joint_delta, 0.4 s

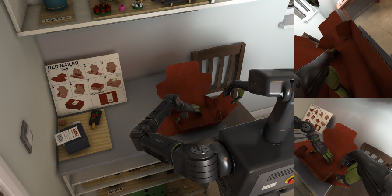R joints 34 49 -22 130 56 -77 41, 442 -156 956, 9 34 -94, 95 27 19, 38, tips 15 20 124, 21 73 126, 4 73 125, -13 74 122, -27 76 109. L joints 63 27 -75 79 88 -55 -39, 515 27 777, 3 -1 -100, -17 99 -2, 96, tips 15 37 105, 22 -130 107, 4 -130 108, -13 -131 104, -31 -125 83. Torso joints 363. Base. Camera -335 487 1794, 72 -19 -66, -29 -96 -3

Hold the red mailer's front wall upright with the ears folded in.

R541353363520326331736501t500500500i500500500m500500500r500500500 L500494490492493492504500t502497502i499501501m502510506r500500499l500500500 B500500500
